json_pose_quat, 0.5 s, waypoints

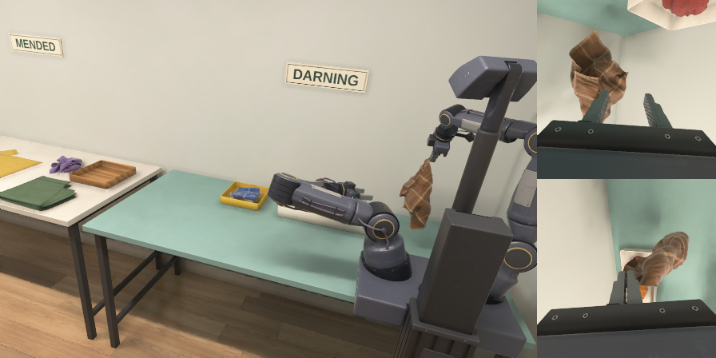R 430 18 449, 50 1 -87, -87 -2 -50, 2. L 394 247 253, 57 -80 -17, 82 58 0, 55. Base. Camera -1005 311 861, 89 24 -40, 29 -95 8
{"right": {"position": [0.430, 0.018, 0.449], "rotation": [0.184, -0.692, 0.675, -0.179], "gripper": 0.002}, "left": {"position": [0.394, 0.247, 0.253], "rotation": [0.572, 0.350, 0.680, -0.296], "gripper": 0.055}, "base": [0.000, 0.000, 0.000]}

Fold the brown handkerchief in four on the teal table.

{"right": {"gripper": 0.003}, "left": {"position": [0.395, 0.247, 0.253], "rotation": [0.571, 0.346, 0.683, -0.297]}, "base": [0.001, 0.000, 0.000]}
